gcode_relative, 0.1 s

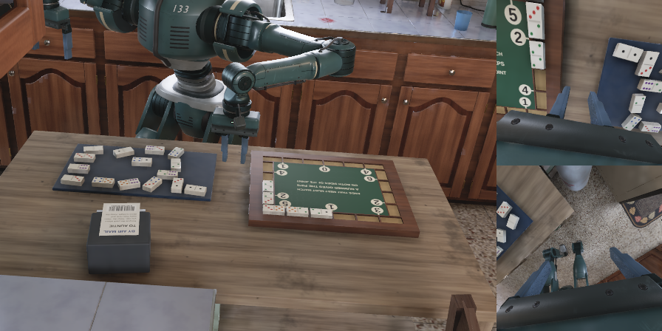R 364 -203 1063, 0 0 -100, 0 -100 0, 110. L 370 393 920, 0 2 -100, 36 -93 -1, 35. Base. Camera 1523 1001 1647, -78 -38 -50, -48 88 7

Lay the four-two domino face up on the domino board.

T2 G91 G1 X-1.6 Y-28.4 Z-0.8 A0.1 B0.0 C-1.8 S34.9
